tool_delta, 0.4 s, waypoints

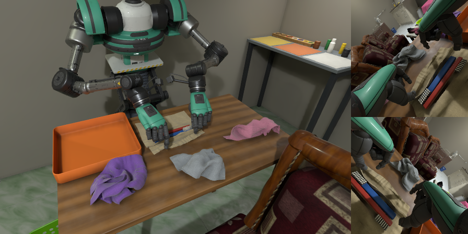R -59 496 581, 2 100 -3, 67 -4 -74, 49, tips 15 3 125, 15 91 126, 6 44 74, -10 40 66, -21 39 59. L 77 500 657, -1 100 -2, -13 2 99, 11, tips 15 -28 124, 15 -65 126, 6 -44 74, -10 -40 66, -22 -39 60. Base. Camera 541, 0 56 83, 100 -1 0

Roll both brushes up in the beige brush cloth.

R500500501499500499488t500511500i500490500m500500499r499500499l500500500 L502498502502499502499t500499500i500500500m500500500r500500500l500500500 B500500500
